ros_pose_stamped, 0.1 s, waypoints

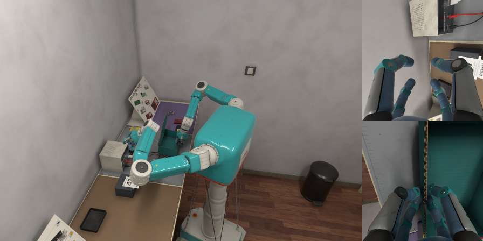R 379 -115 49, 25 10 -96, 88 -43 18, 2, tips 0 -7 122, 8 0 122, 0 8 122, -8 0 123. L 484 302 322, 68 14 -72, -35 -81 -48, 43, tips 0 29 123, 28 0 123, 0 -28 123, -28 0 123. Base. Camera -324 1164 1319, 38 -71 -59, -87 -49 2
right_pose: {position: {x: 0.3791, y: -0.1154, z: 0.0488}, orientation: {x: 0.836, y: 0.533, z: 0.131, w: 0.025}}
right_gripper: {position: 0.0021}
right_thumb: {thumb_x: 0.0000, thumb_y: -0.0071, thumb_z: 0.1224}
right_index: {index_x: 0.0084, index_y: 0.0000, index_z: 0.1222}
right_middle: {middle_x: 0.0000, middle_y: 0.0084, middle_z: 0.1222}
right_ring: {ring_x: -0.0076, ring_y: 0.0000, ring_z: 0.1231}
left_pose: {position: {x: 0.4835, y: 0.3024, z: 0.3219}, orientation: {x: -0.891, y: 0.260, z: -0.331, w: 0.173}}
left_gripper: {position: 0.0432}
left_thumb: {thumb_x: 0.0000, thumb_y: 0.0285, thumb_z: 0.1230}
left_index: {index_x: 0.0284, index_y: 0.0000, index_z: 0.1232}
left_middle: {middle_x: 0.0000, middle_y: -0.0281, middle_z: 0.1231}
left_ring: {ring_x: -0.0284, ring_y: 0.0000, ring_z: 0.1227}
base: {forward: 0.0000, left: 0.0000, turn_left: 0.000}

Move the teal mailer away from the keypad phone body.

right_pose: {position: {x: 0.3789, y: -0.1154, z: 0.0467}, orientation: {x: 0.836, y: 0.532, z: 0.130, w: 0.031}}
right_gripper: {position: 0.0000}
right_thumb: {thumb_x: -0.0010, thumb_y: 0.0059, thumb_z: 0.1141}
right_index: {index_x: -0.0107, index_y: 0.0000, index_z: 0.1101}
right_middle: {middle_x: -0.0020, middle_y: -0.0116, middle_z: 0.1082}
right_ring: {ring_x: 0.0163, ring_y: 0.0000, ring_z: 0.1061}
left_pose: {position: {x: 0.4834, y: 0.3025, z: 0.3219}, orientation: {x: -0.891, y: 0.254, z: -0.333, w: 0.175}}
left_gripper: {position: 0.0438}
left_thumb: {thumb_x: 0.0000, thumb_y: 0.0290, thumb_z: 0.1230}
left_index: {index_x: 0.0284, index_y: 0.0000, index_z: 0.1226}
left_middle: {middle_x: 0.0000, middle_y: -0.0274, middle_z: 0.1228}
left_ring: {ring_x: -0.0292, ring_y: 0.0000, ring_z: 0.1226}
base: {forward: 0.0003, left: 0.0000, turn_left: 0.000}
